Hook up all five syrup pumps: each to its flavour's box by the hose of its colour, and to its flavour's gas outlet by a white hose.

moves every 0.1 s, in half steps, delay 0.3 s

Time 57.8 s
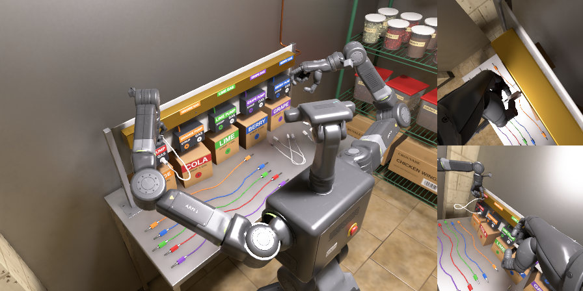C540 R566663517455588488413459529018t516524607i517570608m506543574r490540566l478539559e656691504 L437690488539575554563436544003t518467607i518443608m506455563r490457556l478458551e444666399

hold
hold
L500500500
L505500494
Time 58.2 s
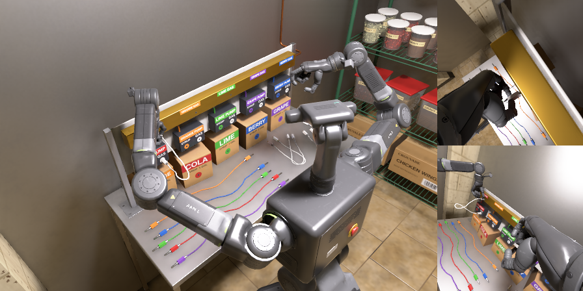C540 R567663516454588488413459529018t516524607i517570608m506543574r490540566l478539559e656691504 L437690488539575554563436544003t518467607i518443608m506455563r490457556l478458551e445666400

L506498492497502496500
L507498490494502495500
L505498491494502495500
L499498497496502495500
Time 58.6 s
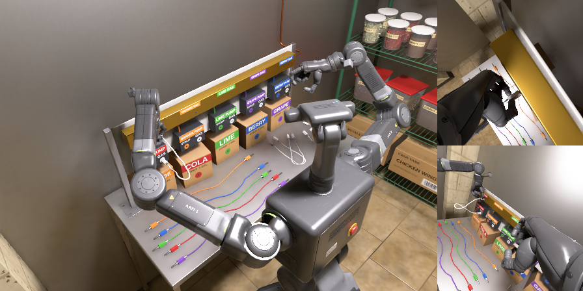C540 R566663517455588488413459529018t516524607i517570608m506543574r490540566l478539559e656691504 L437690488538575554563436544003t519467607i518443608m506455563r490457556l478458551e445666400

L495500502
L493500505
L493498505
L492498507
